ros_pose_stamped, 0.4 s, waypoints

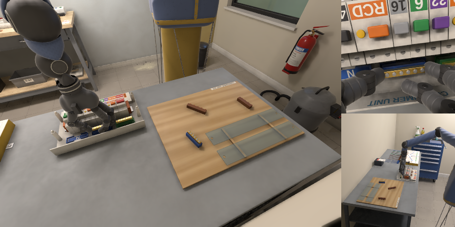R 804 -412 896, 0 3 -100, -15 99 3, 40, tips 0 -31 175, 15 48 178, -15 16 173. Base. Camera 1186 -133 1337, -70 1 -71, 5 100 -3
pose: {position: {x: 0.8039, y: -0.4119, z: 0.8959}, orientation: {x: 0.076, y: -0.997, z: -0.016, w: 0.001}}
gripper: {position: 0.0401}
thumb: {thumb_x: 0.0000, thumb_y: -0.0308, thumb_z: 0.1746}
index: {index_x: 0.0152, index_y: 0.0477, index_z: 0.1776}
middle: {middle_x: -0.0152, middle_y: 0.0158, middle_z: 0.1732}
base: {forward: 0.0000, left: 0.0000, turn_left: 0.000}

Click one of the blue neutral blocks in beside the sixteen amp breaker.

pose: {position: {x: 0.8034, y: -0.4114, z: 0.8960}, orientation: {x: 0.076, y: -0.997, z: -0.015, w: 0.001}}
gripper: {position: 0.0264}
thumb: {thumb_x: 0.0000, thumb_y: -0.0307, thumb_z: 0.1754}
index: {index_x: 0.0152, index_y: 0.0469, index_z: 0.1775}
middle: {middle_x: -0.0152, middle_y: 0.0153, middle_z: 0.1728}
base: {forward: 0.0001, left: 0.0001, turn_left: 0.000}
